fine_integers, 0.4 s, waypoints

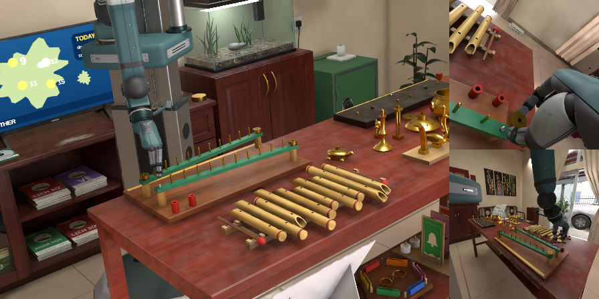R 487 309 905, 0 0 -100, 83 56 0, 11, tips 15 29 124, 15 65 125, 7 45 63. Base. Camera 1891 1069 1551, -87 -34 -36, -33 94 -10
48666,30920,90519,-14760,-27675,-15,1106,1521,2867,12389,1538,6485,12512,664,4460,6273,0,0,0

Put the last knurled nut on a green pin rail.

48660,30879,89902,-14712,-27669,-24,0,1613,3680,12217,1711,5677,12324,665,4466,6270,-21,0,12
